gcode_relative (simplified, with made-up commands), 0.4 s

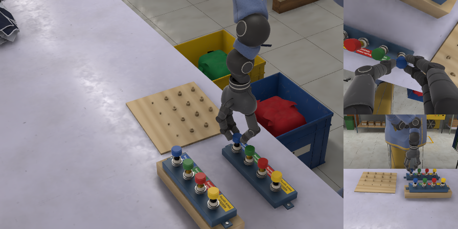R 579 -519 996, 0 1 -100, -35 -94 0, 19, tips 0 -22 176, 15 20 178, -15 19 178. Base. Camera 1848 -162 2124, -71 -32 -62, -38 92 -4

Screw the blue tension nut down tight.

G91 G1 X1.2 Y-1.3 Z-1.0 A0.1 B0.0 C-41.3 S3.9
